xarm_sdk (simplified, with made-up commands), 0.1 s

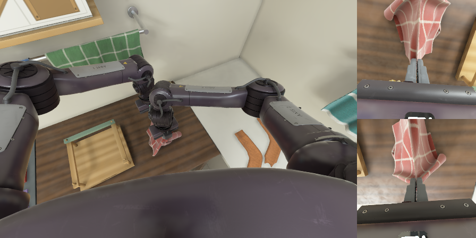R 397 15 929, 6 2 -100, 36 -93 0, 2. L 517 65 929, -7 -2 -100, -36 93 1, 2. Base. Head -8 60. Camera 123 -9 1557, 49 -7 -87, -14 -99 0
right.set_servo_cartesian([396.7, 15.4, 928.8, 180.0, -3.9, 20.9])
right.set_gripper_position(14)
left.set_servo_cartesian([517.3, 65.4, 928.5, 179.7, -4.2, -159.1])
left.set_gripper_position(16)
base.move(0.0, 0.0, 0.0)
head.move(-7.9, 60.1)

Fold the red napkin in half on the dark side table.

right.set_servo_cartesian([399.5, 13.4, 948.1, 178.9, -3.8, 23.0])
right.set_gripper_position(23)
left.set_servo_cartesian([514.9, 67.9, 946.7, 180.4, -4.1, -157.1])
left.set_gripper_position(23)
